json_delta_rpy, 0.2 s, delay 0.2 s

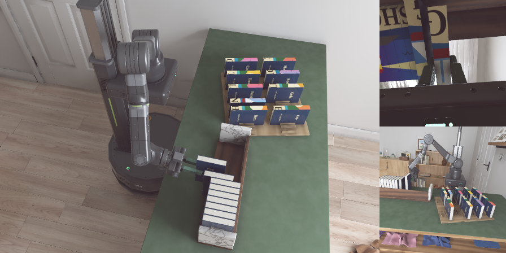R 414 -487 124, 98 0 -20, 0 100 0, 24. Base. Camera 531 -1148 1281, -14 59 -80, 97 23 0

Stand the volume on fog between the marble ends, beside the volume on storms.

{"arm": {"position": {"x": -0.6, "y": 0.3, "z": -0.9}, "rotation": {"roll": 0.1, "pitch": -0.4, "yaw": 0.0}, "grip": 0.00}}
